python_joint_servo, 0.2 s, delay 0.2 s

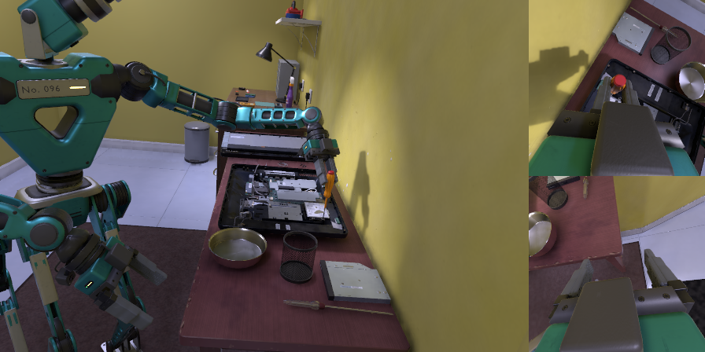R joints 83 30 -110 86 -111 20 -154, 582 -27 85, 48 57 -67, 72 -69 -6, 94. L joints 36 62 -11 56 91 -71 -54, 544 564 160, 64 -31 -70, -44 -90 0, 24. Torso joints 132. Camera 1057 -265 549, -63 68 -38, 71 70 8
right.servo_j([1.456, 0.525, -1.911, 1.495, -1.944, 0.350, -2.687])
right.gripper.move(0.094)
left.servo_j([0.633, 1.075, -0.190, 0.977, 1.586, -1.232, -0.949])
left.gripper.move(0.024)
torso.move(0.132)

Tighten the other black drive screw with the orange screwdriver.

right.servo_j([1.455, 0.525, -1.911, 1.495, -1.944, 0.349, -2.687])
left.servo_j([0.503, 1.142, -0.188, 1.162, 1.535, -1.074, -0.661])
left.gripper.move(0.000)
